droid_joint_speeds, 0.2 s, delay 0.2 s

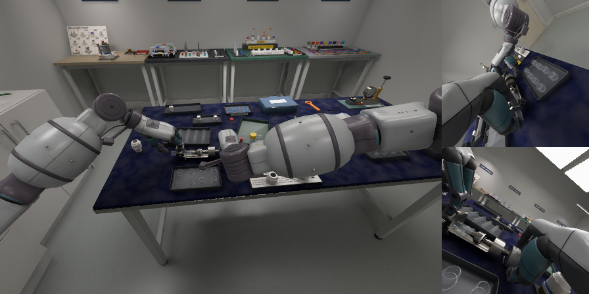R joints 127 34 -116 117 11 -75 108, 785 -33 35, 47 0 -88, 88 1 47, 31, tips 22 24 152, 22 95 155, 9 55 80. L joints 81 45 -37 99 89 -73 -59, 769 180 60, 27 -12 -95, -1 99 -13, 17, tips 21 -32 153, 23 -85 154, 9 -55 93. Torso joints 305. Base. Head -1 40. Camera 251 -3 505, 76 -2 -64, -2 -100 0

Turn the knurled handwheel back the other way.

[0.03, -0.06, 0.33, -0.54, 1.65, 0.27, -1.10, 0.69, 0.001, -0.007, -0.003, 0.000, 0.000, 0.000, 0.000, 0.000, 0.000, -0.01, 0.00, 0.00, 0.00, -0.01, 0.01, 0.00, 0.88, 0.000, 0.000, 0.000, 0.000, 0.000, 0.000, 0.000, 0.000, 0.000, 0.009, 0.000, 0.000, 0.00, 0.00, 0.00]
